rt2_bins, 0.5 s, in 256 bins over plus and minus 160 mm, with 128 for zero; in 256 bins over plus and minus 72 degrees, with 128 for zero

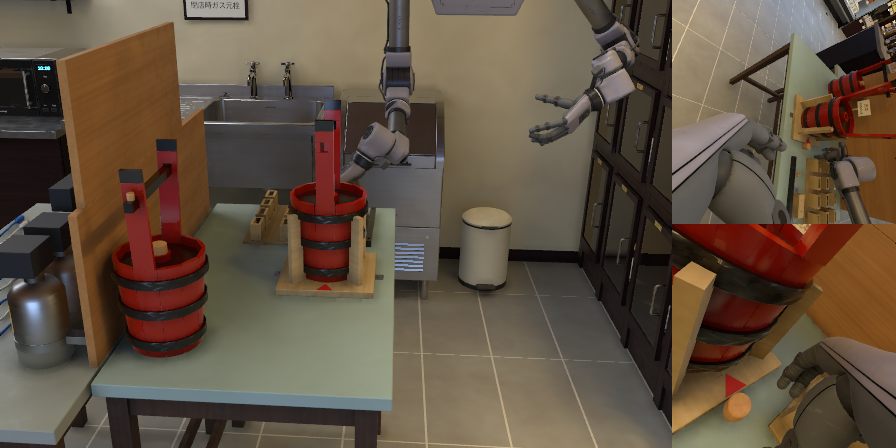R 389 -350 102, 0 0 -100, 42 -91 0, 60, tips 15 9 124, 24 84 125, 5 85 125, -11 40 66, -27 38 60. L 278 163 362, -29 -95 -8, -72 16 67, 96, tips 15 12 123, 26 -105 124, 5 -106 125, -16 -106 122, -40 -102 103. Base. Camera 2235 -170 795, -93 -10 -37, -11 99 0

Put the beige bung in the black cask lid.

0 154 124 99 128 128 117 96 128 128 128 128 128 128 128 128 128 128 128 128 128 128 128 128 128 128 128 128 128 0 128 128 128 128 128 128 128 128 128 128 128 128 128 128 128 128 128 128
